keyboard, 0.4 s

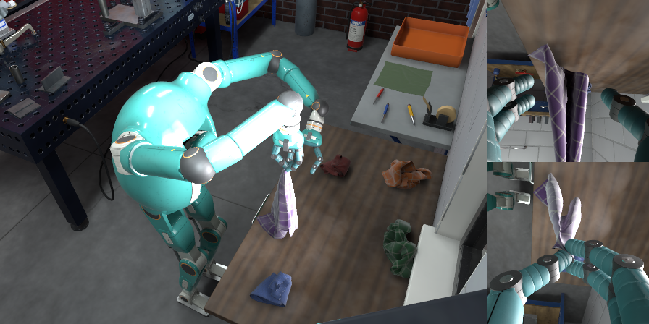R 96 921 918, 0 100 0, 97 0 -26, 0, tips 0 -5 142, 12 5 145, -12 4 144. L 175 1147 1133, -32 66 -68, 90 0 -43, 69, tips 0 44 145, 12 -43 147, -12 -43 147. Base. Camera 2078, -3 70 71, 100 4 0

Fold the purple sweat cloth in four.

-
